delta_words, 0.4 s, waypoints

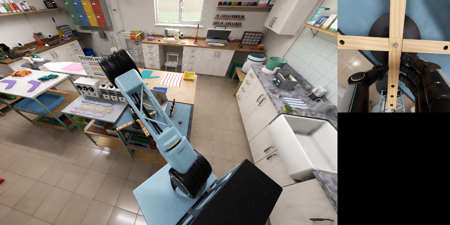R -272 873 674, -1 100 4, 83 -2 55, 25, tips 0 -24 175, 30 24 178, 0 24 178, -30 24 177. Base. Camera 947, 0 73 68, 100 0 0

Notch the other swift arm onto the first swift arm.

R down 1 tipaway 0 open 2t500499500i500501500m500501500r500501500
